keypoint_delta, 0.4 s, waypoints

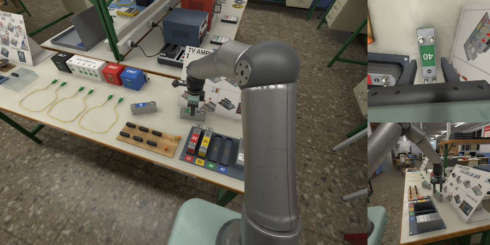R 47 605 526, -1 100 0, 16 0 99, 48. Camera 676, 0 81 59, 100 0 0

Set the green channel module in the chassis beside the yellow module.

R500523500500499500500499500
